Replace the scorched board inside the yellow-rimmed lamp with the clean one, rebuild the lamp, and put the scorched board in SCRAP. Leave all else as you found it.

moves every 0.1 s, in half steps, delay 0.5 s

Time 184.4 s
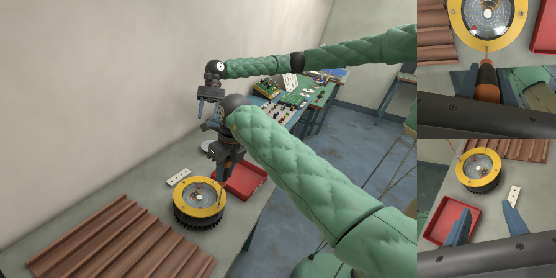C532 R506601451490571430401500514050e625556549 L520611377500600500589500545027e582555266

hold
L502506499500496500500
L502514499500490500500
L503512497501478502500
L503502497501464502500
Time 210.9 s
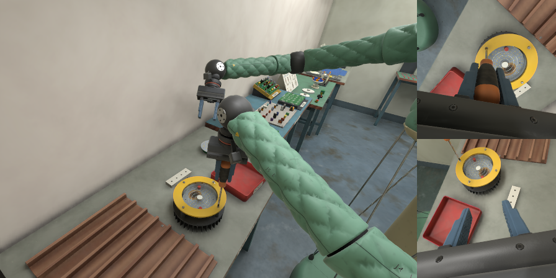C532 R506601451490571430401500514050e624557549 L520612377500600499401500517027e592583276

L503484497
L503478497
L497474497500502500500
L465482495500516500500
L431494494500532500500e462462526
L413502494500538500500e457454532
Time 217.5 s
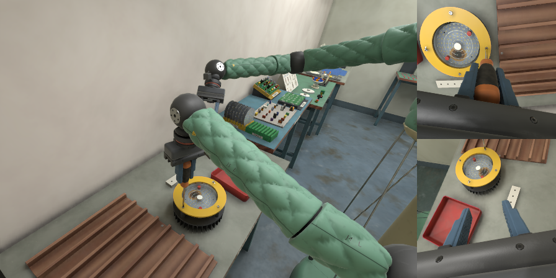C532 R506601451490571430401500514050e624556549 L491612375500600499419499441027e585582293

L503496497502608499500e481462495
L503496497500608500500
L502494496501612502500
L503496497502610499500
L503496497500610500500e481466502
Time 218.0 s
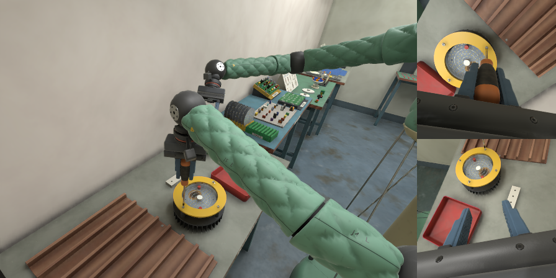C532 R506601451490571430401500514050e625557549 L491611375500600500403500526027e581573287

L502496499500610500500
L500496497500608500500
L503496497502610499500e483470508
L503494497500610500500
L503496497500610500500
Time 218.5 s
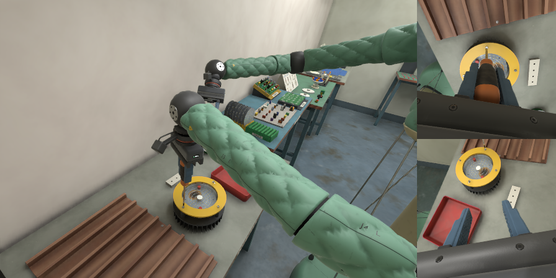C532 R506601451490571430401500514050e625556549 L491611375500600500469500595027e578564282

L502496499500604500500
L502496499500564500500
hold
hold
hold
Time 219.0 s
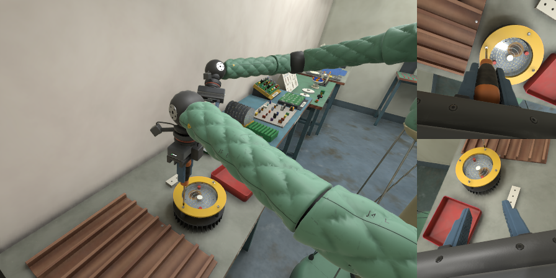C532 R506601451490571430401500514050e625556549 L491611375500600500563500578027e576556279

L503506497500496500500
L502514496500492500500
L500512497500480500500e495506519
L502502499500464500500
L503502497500434500500
L503502497501410502500
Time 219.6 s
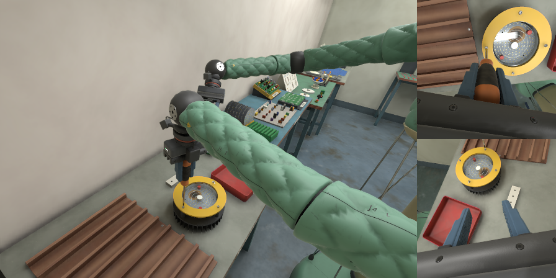C532 R506601451490571430401500514050e625556549 L491611375500600500582500557027e575555279

L503502497501396502500
L503502497500394500500e503528526
L503502497501394502500
L503502497501394502500
L503502497501396502500
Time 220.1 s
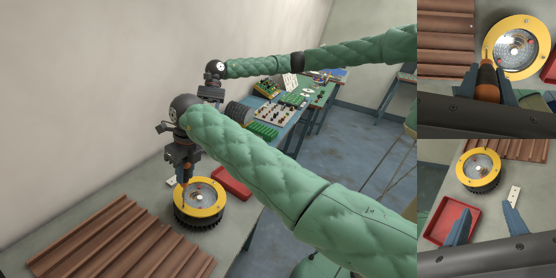C532 R506601451490571430401500514050e625556549 L491613375500600500556500583027e576558280

L503502497500394500500e505530529
L503502497500394500500
L503502497500394500500
L503502497501394502500e508532532
L503502497501392502500
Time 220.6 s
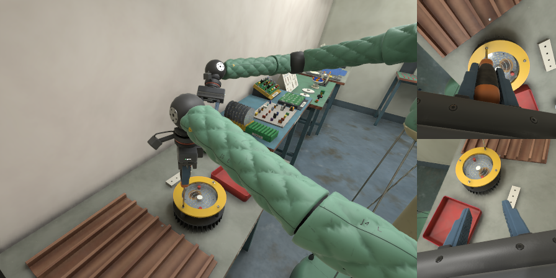C532 R506601451490571430401500514050e625557549 L491613375500600500466500594027e579566283

L503502497500392500500
L503502497500396500500e509534539
L502502496503394500500
L502500496503400500500
L503492497500438500500
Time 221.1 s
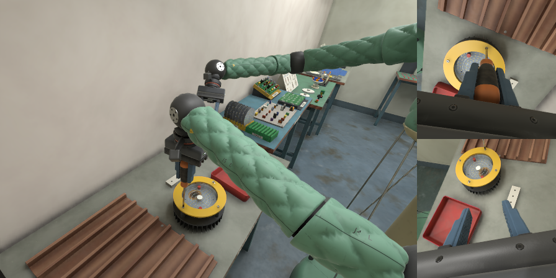C532 R506601451490571430401500514050e625556549 L491613375500600500404500527027e582574287

L503484497500488500500
L503482497500544500500e482472499
L503488497500586500500e476460489
L503494497502604499500e477458488
L503496497502606499500
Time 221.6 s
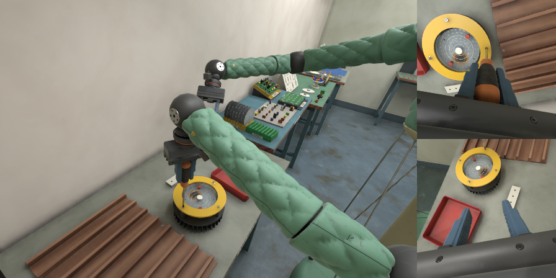C532 R506601451490571430401500514050e625556549 L491613375500600500419500442027e586582293

L502496499500610500500
L503496497500608500500e478462495
L502496499502610499500
L502494496502612499500
L503496497500608500500e483466501
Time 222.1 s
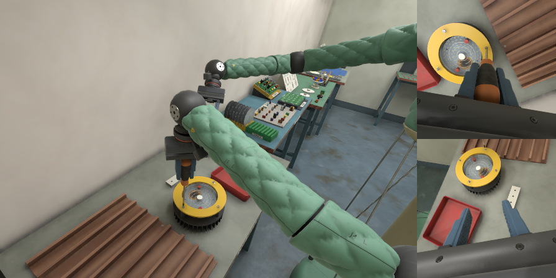C532 R506601451490571430401500514050e625556549 L491611375500600500400500496027e582574287

L503496497500606500500
L502496499500610500500
L502496499502610499500
L502496499502610499500e484468505
L502496496500610500500
